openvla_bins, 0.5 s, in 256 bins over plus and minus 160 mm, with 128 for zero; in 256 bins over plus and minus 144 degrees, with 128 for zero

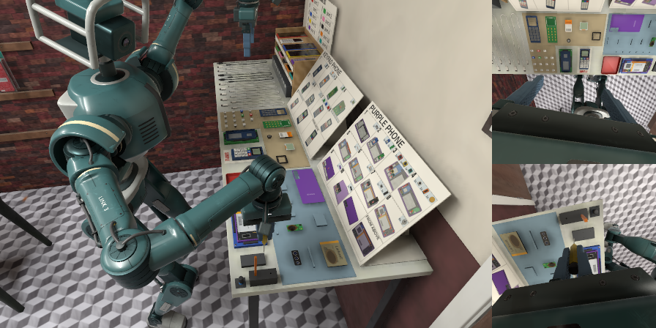R 47 176 787, 2 76 65, -99 11 -11, 13. L 10 -385 1025, 2 76 65, -11 65 -75, 110. Base. Camera 776, -2 -76 -65

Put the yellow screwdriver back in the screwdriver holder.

139 151 107 127 95 99 0 128 128 128 128 128 128 255 128 128 128
